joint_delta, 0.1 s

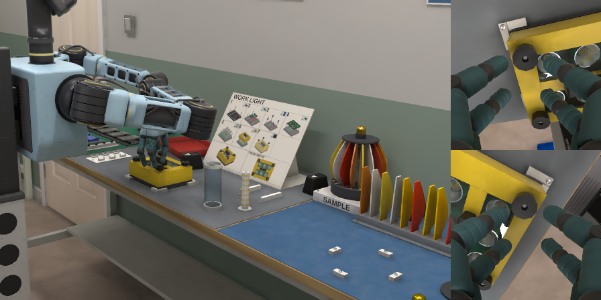R joints 76 19 -82 105 -102 97 57, 394 -1 91, 0 -1 -100, -89 -46 0, 31, tips 18 -24 131, 19 24 131, -19 24 131, -19 -23 131. L joints 98 34 -105 97 -85 79 -42, 483 121 90, 0 0 -100, -23 -97 0, 31, tips 18 23 131, 19 -23 131, -19 -23 131, -19 23 131. Torso joints 652. Base. Camera -575 -1484 604, 62 74 -26, 77 -64 2

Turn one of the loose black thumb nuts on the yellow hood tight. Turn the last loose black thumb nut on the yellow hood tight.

R515524484530518486151499t500500500i500500500m500500500r500500500 L507476492485512494871499t500500501i500501500m500500500r500500500 B500500500
